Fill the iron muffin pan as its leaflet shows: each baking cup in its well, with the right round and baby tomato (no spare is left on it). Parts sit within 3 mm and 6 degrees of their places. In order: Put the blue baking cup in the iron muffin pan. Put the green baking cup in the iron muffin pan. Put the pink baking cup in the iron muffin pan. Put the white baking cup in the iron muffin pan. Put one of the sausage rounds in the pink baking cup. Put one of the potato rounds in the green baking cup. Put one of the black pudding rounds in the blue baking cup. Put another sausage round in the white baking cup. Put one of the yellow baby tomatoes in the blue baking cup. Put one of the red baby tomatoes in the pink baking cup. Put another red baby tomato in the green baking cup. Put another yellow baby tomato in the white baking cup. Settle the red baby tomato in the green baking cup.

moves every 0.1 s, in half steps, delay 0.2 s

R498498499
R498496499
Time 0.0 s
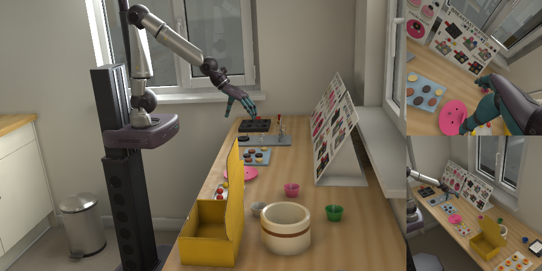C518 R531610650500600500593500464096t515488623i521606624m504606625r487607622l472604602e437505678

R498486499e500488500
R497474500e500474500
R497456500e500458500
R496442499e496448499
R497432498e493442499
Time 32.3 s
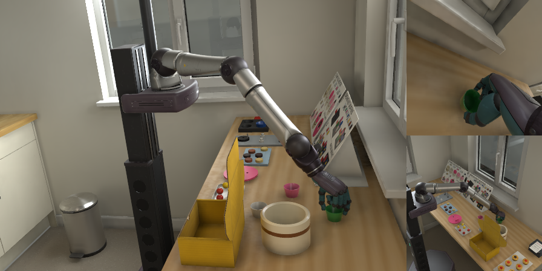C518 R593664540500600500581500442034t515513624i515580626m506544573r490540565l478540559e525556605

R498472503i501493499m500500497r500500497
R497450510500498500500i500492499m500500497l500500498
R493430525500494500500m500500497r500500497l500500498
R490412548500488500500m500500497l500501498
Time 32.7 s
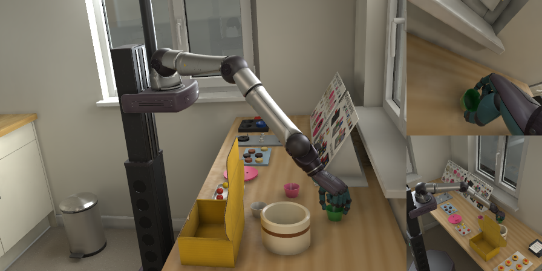C518 R593661540500600500581500442033t515515624i515580625m506544569r490540561l479540555e525552605

R486402576500484500500m500500497r500501498l500501498
R484402600500480500500
R482408619499476502500
R480418632502474501500m500501499r500501499l500501499
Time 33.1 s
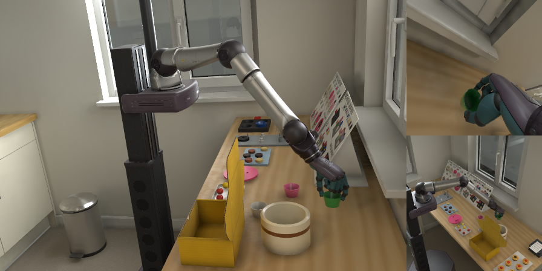C518 R592649547501600500584499446033t515514624i515580625m506544566r490541559l478541553e521533604

R479428639502474501500
R475438644502472501500
R476446647502472501500
R474452648500470500500
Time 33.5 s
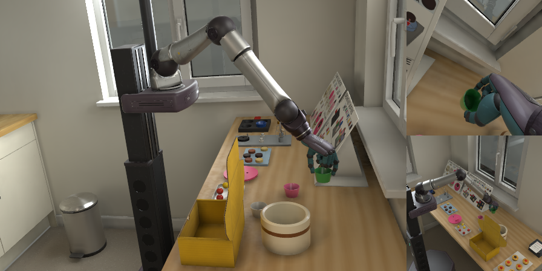C518 R589637567500600500591500457033t515514624i515580625m506545565r490542558l478542552e513515604

R474456648500470500500
R475462651500468500500
R475466651502468501500
R475470651502466501500e480470509
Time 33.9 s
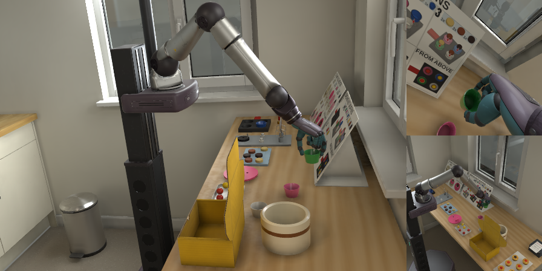C518 R586629590500600500596500472033t515514624i515580625m506545564r490542558l478542552e505506604

R475474651502466501500e484476510
R475476651500466500500e491480511
R473480653500466500500e502482517
R475482654500464500500e511484522
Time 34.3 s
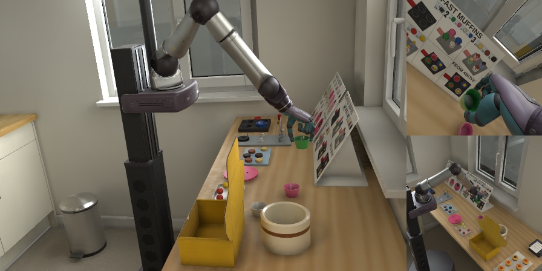C518 R582625613500600500599500490033t515514624i515580625m506545564r490542558l478542552e503502606

R475486654503464500500e517488526
R473486653503464500500e524490531
R473488653502464501500e529492534
R473490653500464500500e536496539
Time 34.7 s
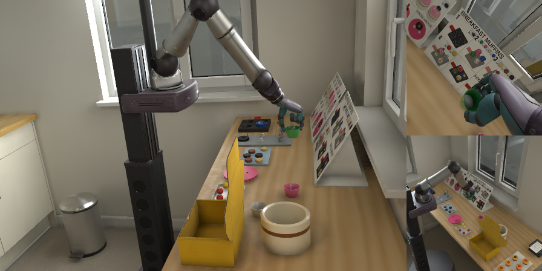C518 R578622640500600500599500511033t515514624i515580625m506545564r490542558l478542552e505499610

R473494653500464500500
R473496653500464500500
R473498653502462501500
R473500653501462498500
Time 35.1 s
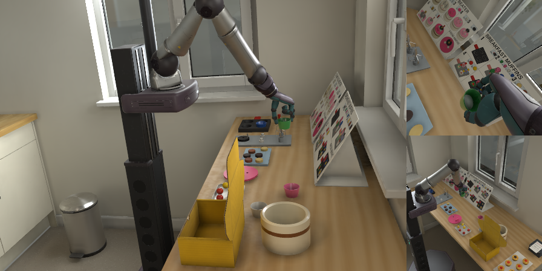C518 R575621660500600500596500528033t515514624i515580625m506545564r490542558l478542552e511499616

R473502653501464498500
R472502651501464498500e555512572
R473504653500464500500e556512580
R475506651500464500500
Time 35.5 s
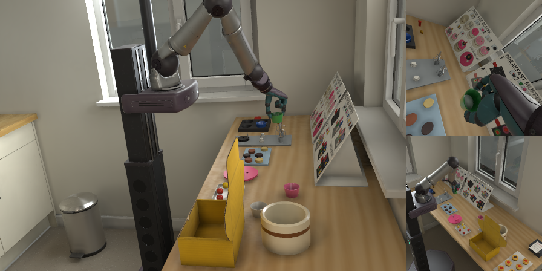C518 R571622687500600500588500548033t515514624i515580625m506545564r490542558l478542552e519499627

R475508651500464500500
R473510650502464501500
R472512651502464501500
R472514651503466500500
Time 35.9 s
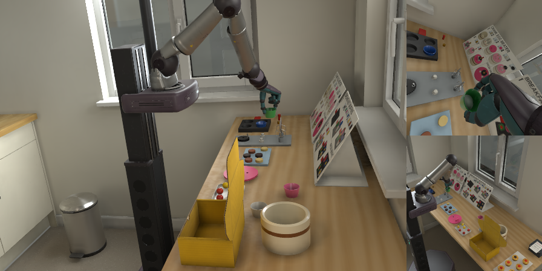C518 R568623708500600500578500562033t515514624i515580625m506545564r490542558l478542552e527501641

R473516650501468498500e532524615
R473518650501468498500e525526620
R473522647500468500500e518526629
R473524650500468500500e508526634
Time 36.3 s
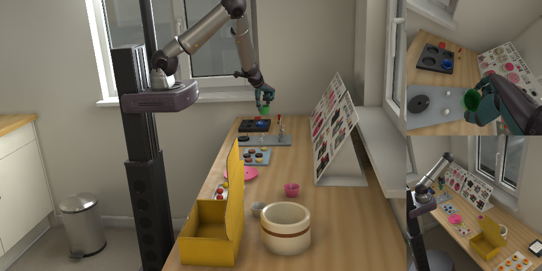C518 R564626734500600500564500577033t515514624i515580625m506545564r490542558l478542552e533504659

R473526647501468498500e499528640
R473530647501470498500e488532644
R473532647501472498500e477536648
R473538647501472498500
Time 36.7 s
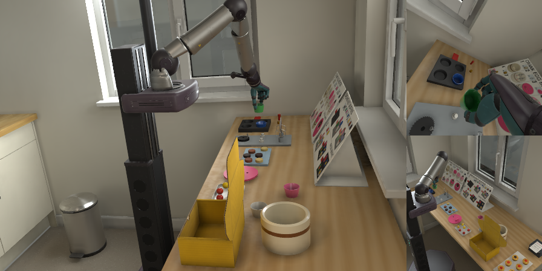C518 R561630755499600500551500586033t515514624i515580625m506545564r490542558l478542552e533508681

R474542645501474498500
R475548641501474498500
R475554638501476498500e439572648
R475558628501478498500e439582635
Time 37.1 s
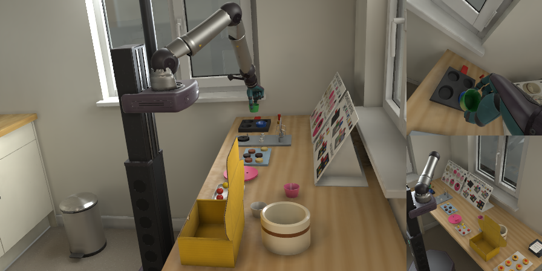C518 R557636778499600500538500592033t515514624i515580625m506545564r490542558l478542552e528516704

R478560615501480498500e442588615
R481556595501484498500e456586585
R485552570
R490538545501494498500
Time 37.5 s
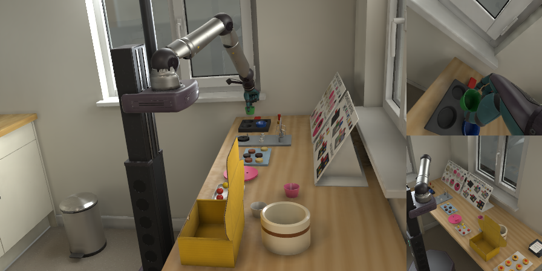C518 R554647799499600500526500597033t515515624i515580625m506545564r490542558l478542552e519528723

R493522525
hold
hold
hold
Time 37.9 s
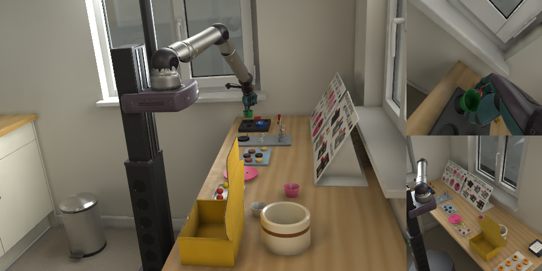C518 R553652805500600500523500597033t515515624i515580625m506545564r490542558l478542552e517535727

hold
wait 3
R499498494
hold
hold
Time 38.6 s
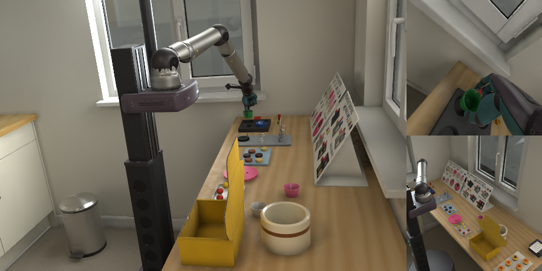C518 R553652805500600500523500597033t515515624i515580625m506545564r490542558l478542552e517535727

hold
R497498498t499507500r500501499
hold
hold
R498522496
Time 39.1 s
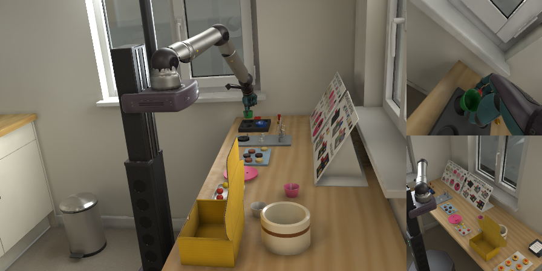C518 R553652805500600500523500597033t515514624i515580625m506545564r490542557l478542552e517535727

R497546495
R497560495
R498558496
R497538498
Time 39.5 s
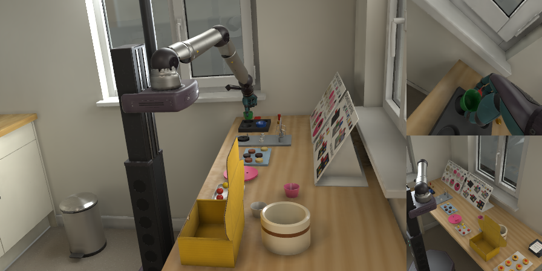C518 R553656805500600500523500597033t514514625i515580625m506545564r490542557l478542552e518540727

hold
R497506498
hold
hold
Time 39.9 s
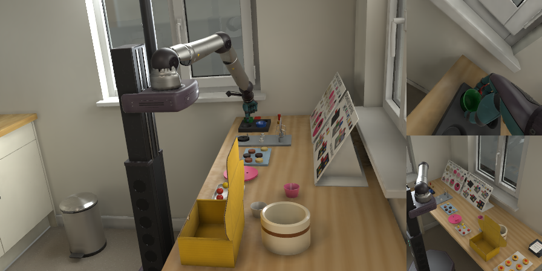C518 R553662805500600500523500597033t514514625i515580625m506545564r490542557l478542552e519544727

hold
Rt501506499i501495500
Rt500502500i500498500
Rt500499500i500501500
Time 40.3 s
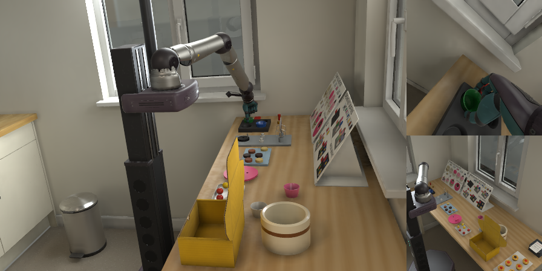C518 R553663805500600500523500597033t514514624i515580625m506545564r490542557l478542552e519545726

Rt500496500i500503500
Rt500495500i500505500
Rt500492500i500508500m500499504r500500503l500499502
Rt501494500i500505500m500499507r500500504l501497503
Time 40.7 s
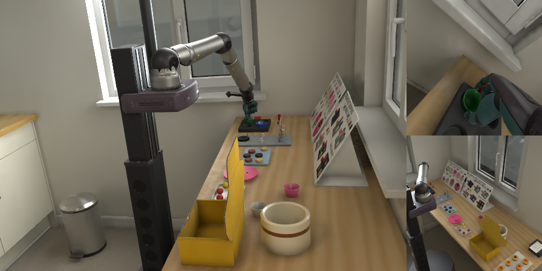C518 R553663805500600500523500597039t514511625i515584625m506545564r490542557l478542552e519545726

Ri500502500m500499507r500499503l500499503
R498494499m500500505r500497504l500500502
R497476498m500500503r500498505l500500502
R499454492
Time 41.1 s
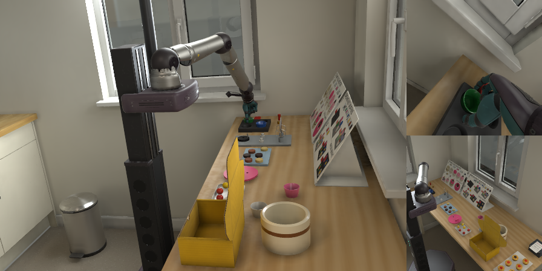C518 R553663805500600500523500597046t515505625i515589625m506543572r490541561l478540555e519544726

R499428469500506500500l500500502
R503412441500512500500
R505410407500518500500r500500501l500500502
R506416383500522500500l501500501
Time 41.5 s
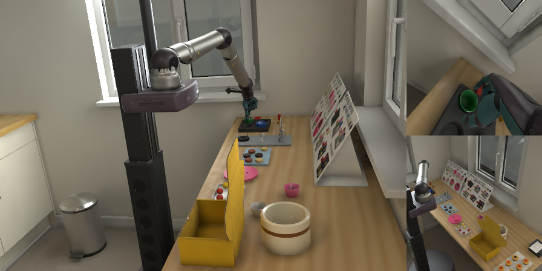C518 R553652800500600501527499596046t515505625i515589625m506543574r490540566l478540558e521535723

R507428365499526502500
R506438357499526502500l501499501
R507448353499528502500
R506456351498530499500e546462345
